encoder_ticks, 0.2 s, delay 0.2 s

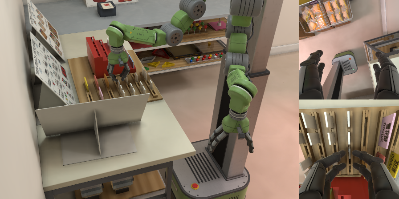R joints -10 11 20 81 120 148 130, 521 -120 947, -1 -1 -100, 100 0 -1, 15, tips 19 -15 146, 18 16 147, -18 16 147, -18 -16 146. L joints 62 -30 69 71 125 141 -136, 244 507 971, 0 0 -100, 95 -32 0, 126, tips 18 74 147, 18 -74 147, -18 -74 147, -18 74 147. Torso joints 821. Base. Camera 840 1282 1872, -26 -76 -60, -95 32 2
1933,2178,2275,2968,3412,3727,3527,15,19,-15,146,18,16,147,-18,16,147,-18,-16,146,2757,1702,2837,2855,3473,3655,502,126,18,74,147,18,-74,147,-18,-74,147,-18,74,147,821,0,0,2048

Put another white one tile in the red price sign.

1918,2201,2206,2967,3497,3620,3625,15,19,-16,146,18,16,146,-18,16,147,-18,-16,146,2757,1702,2837,2854,3473,3655,502,126,18,74,147,18,-74,147,-18,-74,147,-18,74,147,821,0,0,2048
